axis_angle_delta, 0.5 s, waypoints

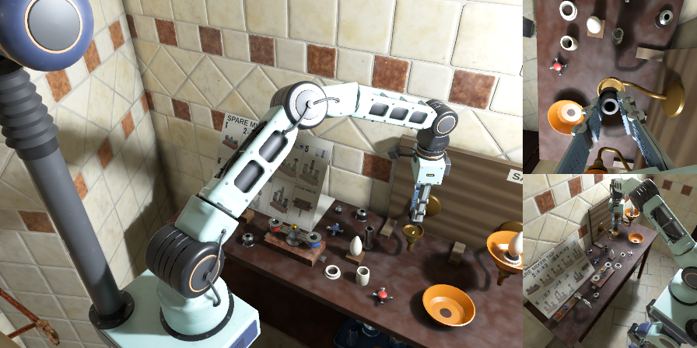R 624 -213 211, -1 -1 -100, 86 51 -1, 27. Camera -255 -458 991, 59 53 -61, 64 -77 -6

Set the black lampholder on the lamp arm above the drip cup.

position: 0.1 0.1 -2.7; rotation: -0.35 0.42 -0.84 0.1; gripper: 1.6
